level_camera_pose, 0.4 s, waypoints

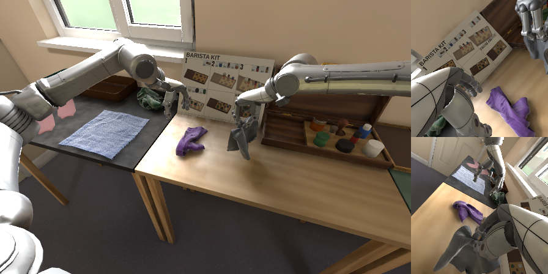R 133 390 502, -1 100 1, -85 -1 53, 0, tips 18 47 132, 25 63 136, 7 62 135, -11 47 60. L -102 383 573, 0 100 0, -57 0 -82, 69, tips 12 -8 134, 25 -94 136, 7 -93 136, -11 -43 72. Base. Head 17 41. Camera 548, 0 66 75, 100 0 0
R533598376499600501415499553000t500500500i500500500m500500500r500500500 L475596393500600500443500418069t500500500i500500500m500500500r500500500 B500500500 E500500

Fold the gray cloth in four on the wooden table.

R534597372499600500407499536000t501516493i498487495m499491496r500499500 Lr500500499
